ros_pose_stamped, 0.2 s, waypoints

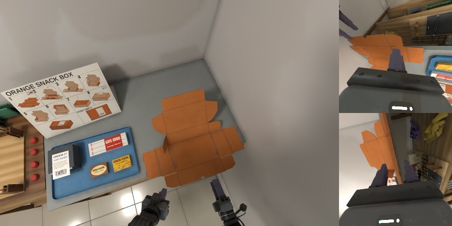R 246 -207 13, 86 46 -20, -19 -7 -98, 45. L 159 24 95, 50 -20 -85, 1 97 -23, 0. Base. Head 12 68. Camera 216 12 884, 37 8 -93, 21 -98 0
right_pose: {position: {x: 0.2464, y: -0.2065, z: 0.0126}, orientation: {x: -0.660, y: 0.407, z: -0.317, w: 0.547}}
right_gripper: {position: 0.0453}
left_pose: {position: {x: 0.1586, y: 0.0243, z: 0.0948}, orientation: {x: -0.027, y: 0.960, z: -0.111, w: 0.255}}
left_gripper: {position: 0.0000}
base: {forward: 0.0000, left: 0.0000, turn_left: 0.000}
head: {pan: 0.209, tilt: 1.186}

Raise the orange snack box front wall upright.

right_pose: {position: {x: 0.2453, y: -0.2066, z: 0.0079}, orientation: {x: -0.659, y: 0.392, z: -0.326, w: 0.552}}
left_pose: {position: {x: 0.1546, y: 0.0225, z: 0.0943}, orientation: {x: -0.027, y: 0.960, z: -0.110, w: 0.255}}
head: {pan: 0.206, tilt: 1.186}
